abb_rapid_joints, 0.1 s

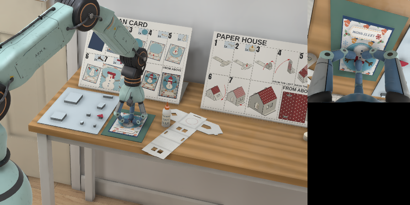R joints 3 53 76 -5 48 -92, 548 -52 9, -11 -7 -99, -4 100 -7, 16, tips 0 -17 133, 14 8 133, -12 7 131. Torso joints 244. Base. Camera -719 -980 1014, 72 47 -50, 57 -82 5
MoveAbsJ [3.3,52.9,75.6,-5.1,48.4,-91.8], vmax, fine, tool0;
g_MoveTo 15.5;
Set_thumb [0.0,-16.5,132.8];
Set_index [14.3,8.1,132.6];
Set_middle [-12.5,7.0,131.2];
Set_torso [243.7];
Set_base [0.0,0.0,0.0];

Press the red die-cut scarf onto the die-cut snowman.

MoveAbsJ [3.2,52.4,75.8,-5.3,49.1,-91.8], vmax, fine, tool0;
g_MoveTo 19.7;
Set_thumb [0.0,-16.6,132.8];
Set_index [14.8,7.9,132.7];
Set_middle [-17.5,11.0,137.0];
Set_base [-0.1,0.0,0.0];
